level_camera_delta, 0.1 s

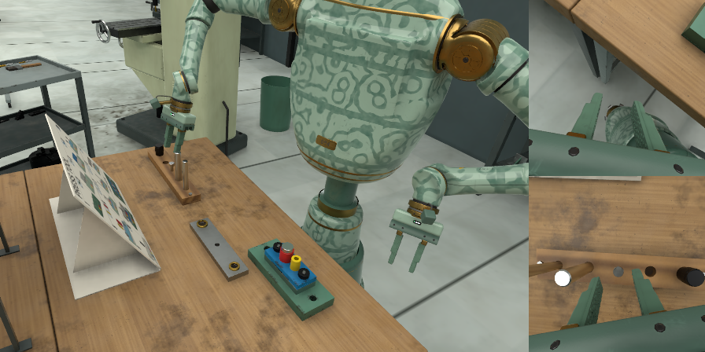R -249 584 1098, -19 96 -20, -75 -1 67, 40. L 385 634 679, -24 88 -40, -85 1 53, 39. Base. Camera 699, 4 52 85, 100 -8 0

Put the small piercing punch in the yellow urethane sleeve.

R498517498500500500496 B500500500
